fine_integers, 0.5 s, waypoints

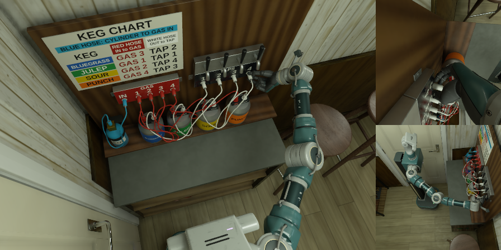R 759 -285 1122, 45 87 -21, 4 -25 -97, 20, tips 14 29 124, 24 65 125, 6 63 125, -10 43 56, -22 41 51. Base. Camera 112 59 2057, 42 -4 -91, -10 -100 0
75932,-28512,112208,-17789,2952,-4500,1993,1427,2914,12414,2391,6466,12543,618,6348,12526,-986,4278,5559,-2164,4132,5101,0,0,0

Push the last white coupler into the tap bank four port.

73222,-28713,112341,-18758,6322,-3664,2056,1451,2856,12416,2357,6518,12587,619,6449,12526,-983,4155,6076,-2165,4028,5602,-22,9,-1
